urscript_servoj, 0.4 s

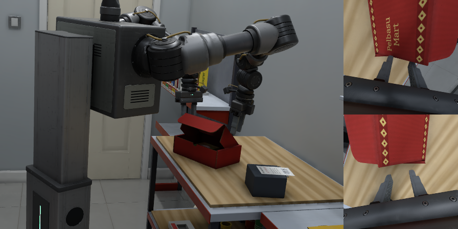R joints 107 23 -123 98 -54 15 -119, 544 -170 165, -1 14 -99, 97 24 2, 38. L joints 105 11 -122 92 -52 16 -110, 541 81 146, -3 -14 -99, -97 22 0, 34. Torso joints 809. Base. Camera -795 -1184 599, 68 70 -23, 73 -68 8
servoj([1.8754, 0.4045, -2.1484, 1.7106, -0.9503, 0.2670, -2.0809]) # right
rq_move(168) # right
servoj([1.8261, 0.1897, -2.1373, 1.6101, -0.9105, 0.2799, -1.9226]) # left
rq_move(175) # left
set_torso([0.809])
set_base([0.000, 0.000, 0.0000])

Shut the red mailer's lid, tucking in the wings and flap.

servoj([1.9976, 0.4644, -2.0680, 2.0573, -0.9883, 0.0217, -1.6851]) # right
rq_move(138) # right
servoj([1.8248, 0.1893, -2.1381, 1.6094, -0.9102, 0.2802, -1.9233]) # left
set_base([0.000, 0.000, -0.0003])
